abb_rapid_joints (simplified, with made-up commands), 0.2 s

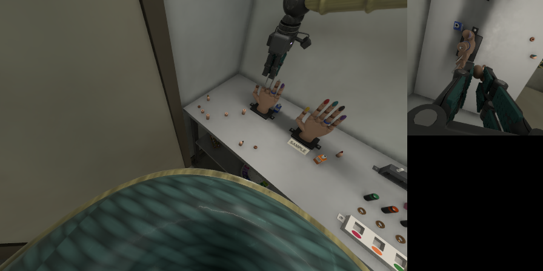R joints 126 22 60 96 -59 -74 -11, 744 3 1010, 3 -1 -100, -95 32 -3, 16. Torso joints 531. Camera 115 29 1367, 51 23 -83, 41 -91 0
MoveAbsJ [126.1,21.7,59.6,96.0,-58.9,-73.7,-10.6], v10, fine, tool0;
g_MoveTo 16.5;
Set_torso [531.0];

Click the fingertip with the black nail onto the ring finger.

MoveAbsJ [126.2,22.6,57.9,93.7,-58.5,-74.3,-7.8], v200, fine, tool0;
g_MoveTo 0.3;
